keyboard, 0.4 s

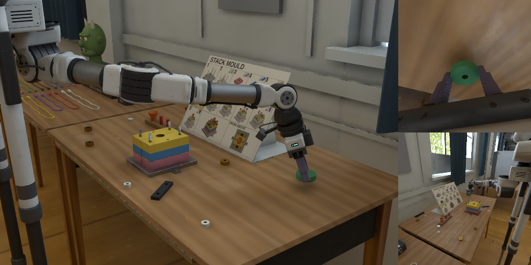R 276 520 1126, 32 95 -5, 15 0 99, 51. Base. Camera 564, -1 33 94, 100 2 0

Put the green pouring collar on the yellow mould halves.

> a77 r37 w36 q13 x10
